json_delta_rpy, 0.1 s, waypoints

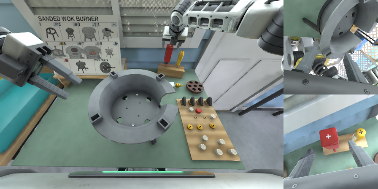R 688 -173 232, 56 -12 -82, -20 -98 0, 75. L 288 198 304, -16 -65 -74, 22 -76 61, 58. Base. Head 0 52. Camera 115 0 496, 62 0 -79, 0 -100 0

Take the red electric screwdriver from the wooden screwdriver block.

{"right": {"position": {"x": 0.4, "y": -0.9, "z": 0.6}, "rotation": {"roll": 0.2, "pitch": 0.8, "yaw": 0.1}}, "left": {"position": {"x": -0.2, "y": -0.2, "z": -0.9}, "rotation": {"roll": 0.9, "pitch": 0.0, "yaw": -0.2}}, "base": {"forward": -0.2, "left": 0.0, "turn_left": 0.0}, "head": {"pan": 0.1, "tilt": -0.1}}
